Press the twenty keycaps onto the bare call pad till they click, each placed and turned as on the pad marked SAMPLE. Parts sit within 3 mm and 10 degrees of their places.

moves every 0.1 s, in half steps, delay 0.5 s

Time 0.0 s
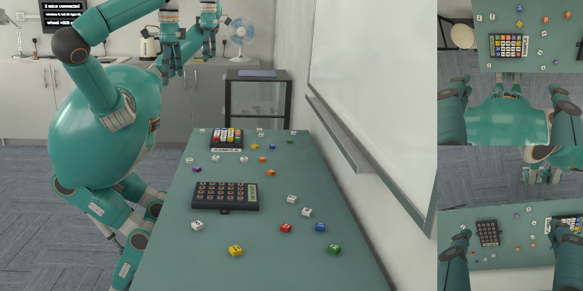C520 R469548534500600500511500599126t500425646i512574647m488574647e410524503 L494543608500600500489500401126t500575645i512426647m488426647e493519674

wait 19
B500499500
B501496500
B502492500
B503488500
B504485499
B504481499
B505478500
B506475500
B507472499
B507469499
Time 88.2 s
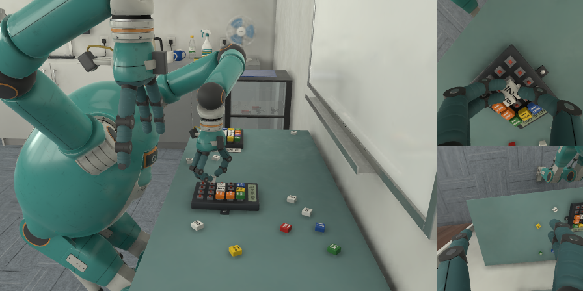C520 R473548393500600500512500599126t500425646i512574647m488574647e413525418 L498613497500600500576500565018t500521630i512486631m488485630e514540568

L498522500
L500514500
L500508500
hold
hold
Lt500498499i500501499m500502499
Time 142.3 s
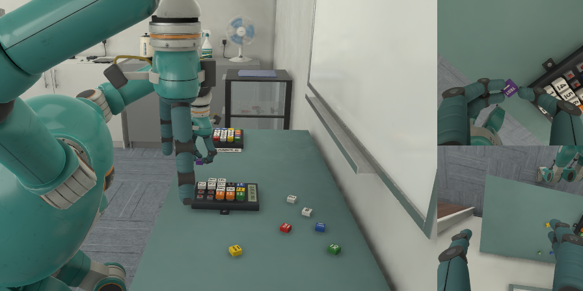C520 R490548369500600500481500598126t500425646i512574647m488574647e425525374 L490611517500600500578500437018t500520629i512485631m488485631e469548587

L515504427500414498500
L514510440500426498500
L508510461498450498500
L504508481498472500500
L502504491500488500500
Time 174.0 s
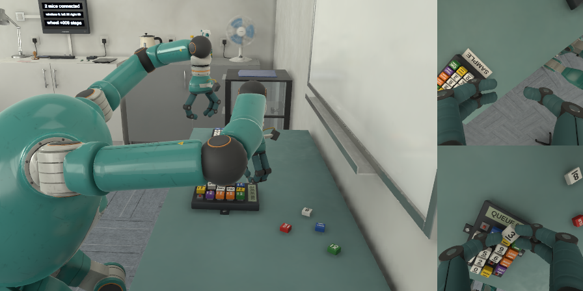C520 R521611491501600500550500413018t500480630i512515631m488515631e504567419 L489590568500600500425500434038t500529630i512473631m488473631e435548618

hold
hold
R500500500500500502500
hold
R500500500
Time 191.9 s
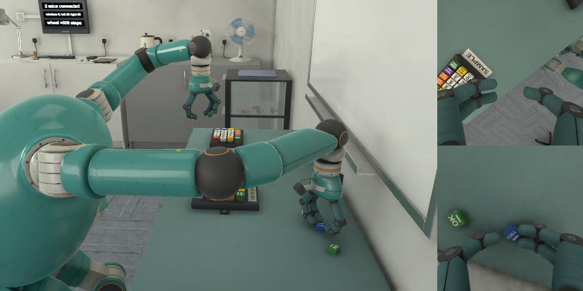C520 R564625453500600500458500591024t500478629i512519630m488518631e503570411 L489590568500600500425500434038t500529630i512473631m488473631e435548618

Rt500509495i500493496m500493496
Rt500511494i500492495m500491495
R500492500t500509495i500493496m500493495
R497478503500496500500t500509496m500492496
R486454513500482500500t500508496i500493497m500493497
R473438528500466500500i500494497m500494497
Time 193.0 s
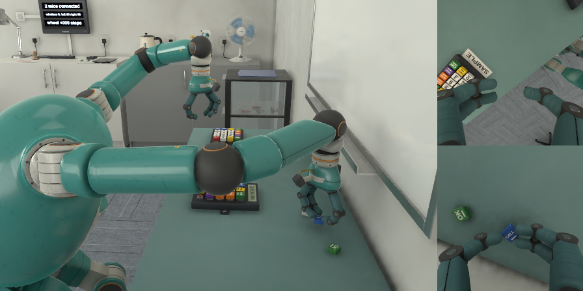C520 R562618455501600500450500586018t500480630i512515631m488515631e502568411 L489590568500600500425500434038t500529630i512473631m488473631e435548618

R419500587500410502500
R419500587500410502500
R421500587500410502500
R431504576500418502500
R440510564500428500500
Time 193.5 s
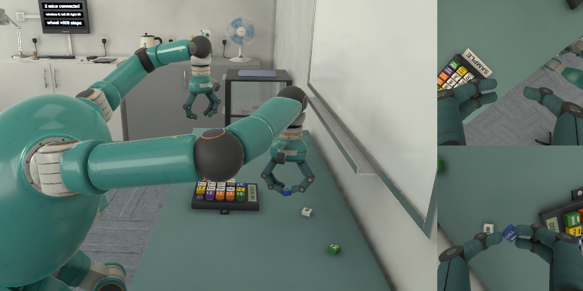C520 R541611478501600500402501520018t500480630i512515631m488515631e503562415 L489590568500600500425500434038t500529630i512473631m488473631e435548618

R460512543500450500500
R480508523500474502500
R493504508500490502500
hold
hold
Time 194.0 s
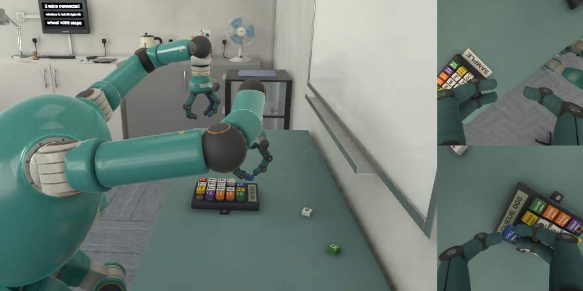C520 R523612498500600500414500449018t500480630i512515631m488515631e505563425 L489590568500600500425500434038t500529630i512473631m488473631e435548618

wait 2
R502514500500498500500
R502524500
R500522500
R500514500
R500508500
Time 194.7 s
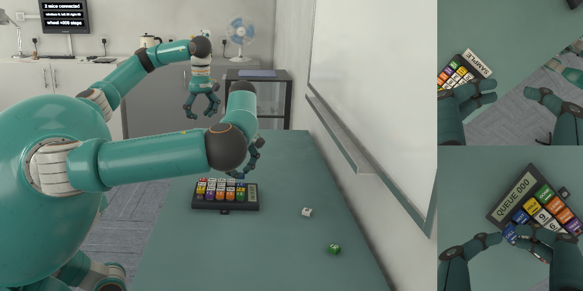C520 R519613502500600500425500434018t500480630i512515631m488515631e505564430 L489590568500600500425500434038t500529630i512473631m488473631e435548618

hold
hold
Rt500503499i500498499m500498499
Rt500499500i500499500m500499500
Rt500498500i500502500m500502500
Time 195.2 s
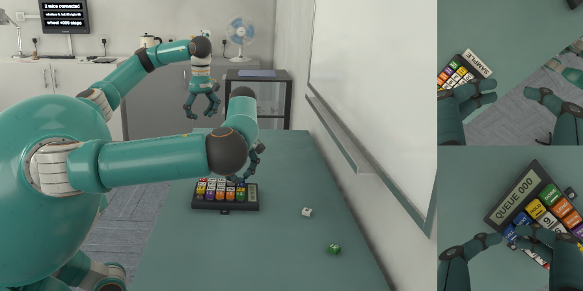C520 R519618502500600500425500434018t500480630i512515631m488515631e506567429 L489590568500600500425500434038t500529630i512473631m488473631e435548618

hold
Rt500499500
Rt500501500
R500498498t500501500
R498494498i500501500m500502501
R498492498i500502500
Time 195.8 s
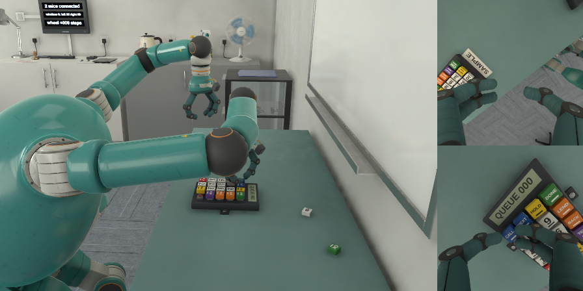C520 R519618502499600500425500434019t500479630i512516631m488515631e506567429 L489590568500600500425500434038t500529630i512473631m488473631e435548618

Rt500501500i500501500m500502500
hold
Rt500501500
Rt500501500
Rt500506500i500495500m500495500
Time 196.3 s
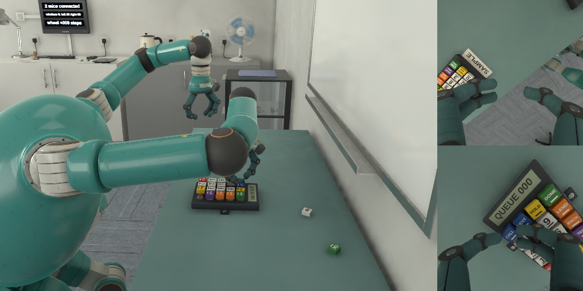C520 R518617502500600500425500434021t500479630i512517631m488517631e506566429 L489590568500600500425500434038t500529630i512473631m488473631e435548618

hold
Ri500495500m500495500
Rt500503500i500496500m500496500
Rt500500499i500499499m500498499
Rt500504497i500496498m500495498
Rt500500499i500499499m500499499
Rt500503498i500497499m500497498
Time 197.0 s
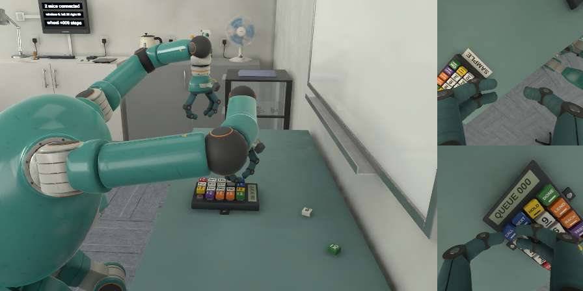C520 R518617502500600500425500434014t500484630i512515631m488515631e506566429 L489590568500600500425500434038t500529630i512473631m488473631e435548618

R500504500t500500501i500500501m500501501
R500510500t500501500i500499500m500499500
R500518500t500504499i500497499m500497499
R500522500t500500501i500501501m500501501
R500524500t500499502
Rt500497504i500503503m500503503
Rt500497504i500504504m500504504
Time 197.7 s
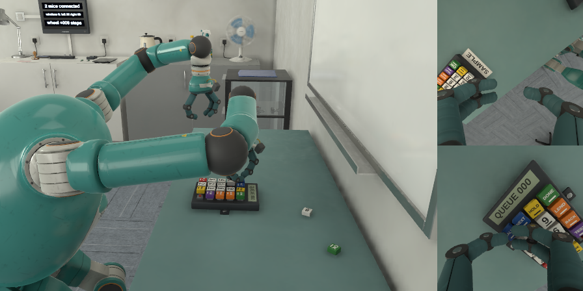C520 R518617502500600500425500434004t500488628i512510629m488509629e506566429 L489590568500600500425500434038t500529630i512473631m488473631e435548618

Rt500496504
Rt500495505i500505505m500505505
R500512498t500485506i500515505m500515505
R500498498t500474504i500521504m500521504
R503490495498502500500t500471503i500524503m500524503
R510488492500504500500t500477501i500523500m500523500
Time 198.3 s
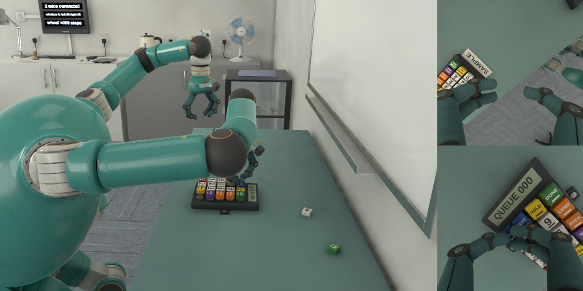C520 R518618502500600501425500434000t500491627i512508628m488508628e506567429 L489590568500600500425500434038t500529630i512473631m488473631e435548618

R532486477500512500500t500498499i500509499m500510499
R562482458500522500500t500508499i500497499m500498499e497488476
R591486439500530500500t500510499i500492499m500492499e495488468 Le500500500
R609492425500534500500t500506499
R615498418500536498500
R614508420500536498500i500498500m500498500
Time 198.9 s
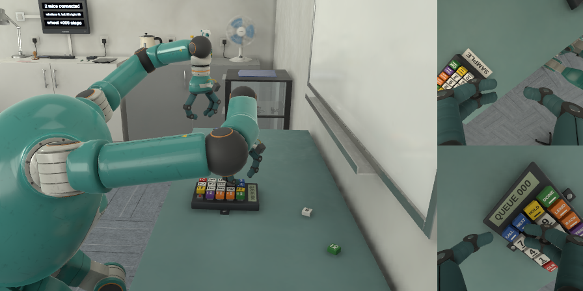C520 R520616501500600500424500435056t500461631i512535632m488535632e505566427 L489590568500600500425500434038t500529630i512473631m488473631e435548618

R598516432500532500500
R573532449500524500500m500499500
R545538470500516498500
R520530488
R505518497
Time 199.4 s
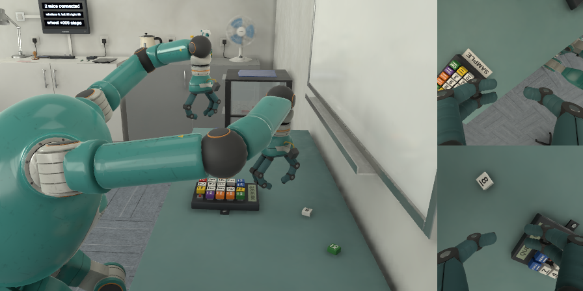C520 R544614484500600500409500458040t500471630i512528631m488529631e505565422 L489590568500600500425500434038t500529630i512473631m488473631e435548618

hold
hold
hold
hold
hold
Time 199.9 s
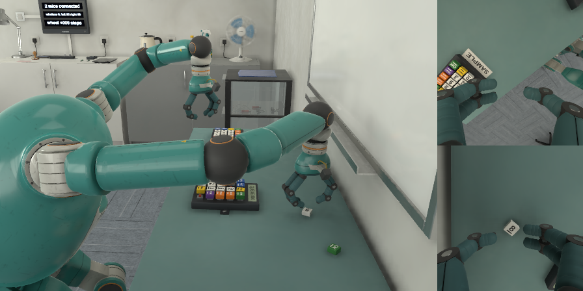C520 R561621472499600500403499477039t500472629i512527631m488527631e505569423 L489590568500600500425500434038t500529630i512473631m488473631e435548618

R500510502t500505500i500495500m500495500
R500518502
R500520502i500495500m500495500
R500514502t500502500i500495500m500495500
R500508500t500502500i500495500m500495500
Rt500502500i500495500m500495500
Rt500503500i500495500m500495500
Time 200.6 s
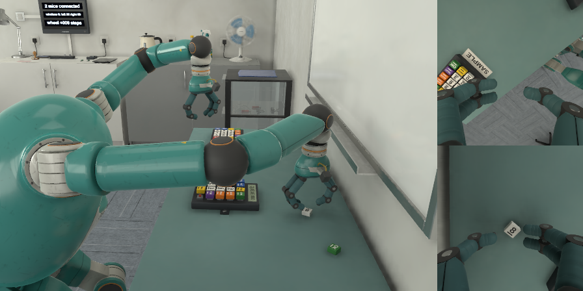C520 R561622473500600500403500476037t500473629i512526631m488526631e505570423 L489590568500600500425500434038t500529630i512473631m488473631e435548618

Rt500504500i500495500m500495500
Rt500504500i500495500m500495500
Rt500499500i500498500m500499500
Rt500504497i500496498m500497498
Rt500509494i500493495m500493495
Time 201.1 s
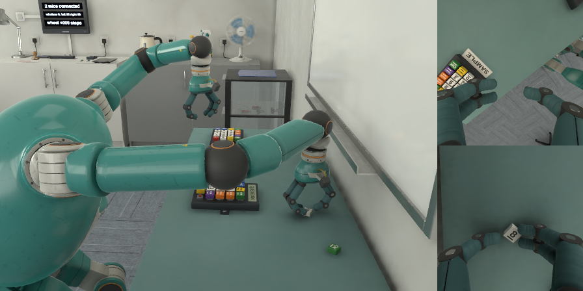C520 R561626473500600500403500476023t500478630i512518631m488518631e505571423 L489590568500600500425500434038t500529630i512473631m488473631e435548618

Rt500512494i500491495m500491495
R500492500t500509495i500493496m500493496
R498478502500496500500t500508496i500494496
R489454506500484500500t500506497i500495497m500494497
R474438512500468500500m500495497
